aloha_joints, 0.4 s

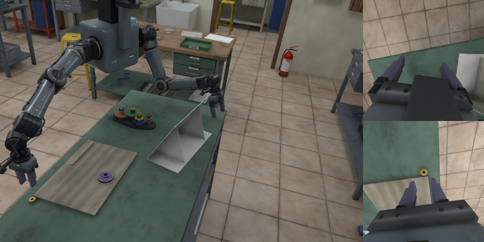R joints 92 62 -132 21 -73 38 -59, 370 -793 116, 1 0 -100, -92 -39 0, 39. L joints 24 0 11 92 -9 -96 -2, 608 311 76, 34 0 -94, 0 -100 0, 94. Torso joints 463. Base. Camera 1355 -1163 1031, -48 69 -54, 79 61 8
[0.411, -0.001, 0.197, 1.606, -0.161, -1.669, -0.034, 1.00, 1.599, 1.085, -2.304, 0.365, -1.283, 0.662, -1.026, 0.41, 0.463, 0.000, 0.000, 0.000]

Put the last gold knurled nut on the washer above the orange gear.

[0.411, -0.001, 0.197, 1.607, -0.161, -1.669, -0.035, 1.00, 1.471, 1.066, -2.296, 0.356, -1.156, 0.727, -0.932, 0.41, 0.463, 0.000, 0.000, 0.000]
